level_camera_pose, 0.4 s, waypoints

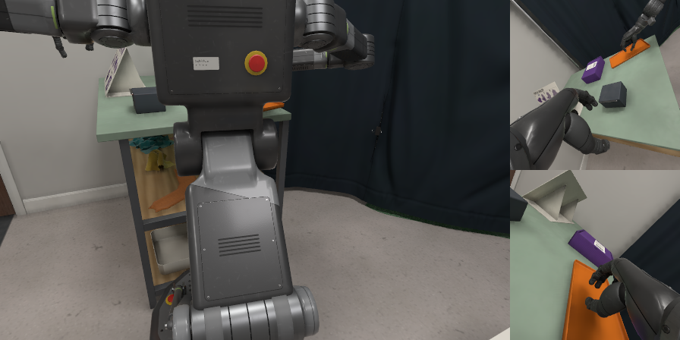R -54 265 1258, -21 91 37, -45 -42 78, 24, tips 15 27 124, 24 66 125, 7 67 125, -10 40 66, -22 39 60. L -555 95 1012, 9 98 15, -53 18 -83, 70, tips 15 -5 125, 24 -89 125, 6 -89 126, -10 -40 66, -21 -39 60. Base. Camera 1148, 1 44 90, 100 -2 0
R486566565479591537455458578024t500500500i500500500m500500500r500500500l500500500 L361524503509598515447518417070t500500500i500500500m500500500r500500500l500500500 B500500500

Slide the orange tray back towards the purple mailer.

R486569564479591537455458579024 Ll501500499 B500501500
